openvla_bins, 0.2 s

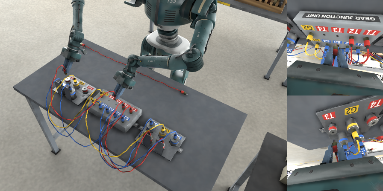R -455 -149 1409, -38 90 22, 83 43 -35, 16. L -145 1 1270, -48 84 26, 70 54 -47, 16. Base. Camera 1069, 3 -67 -74

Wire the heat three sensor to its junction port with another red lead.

128 131 132 128 128 128 0 127 131 131 128 128 128 1 128 128 128
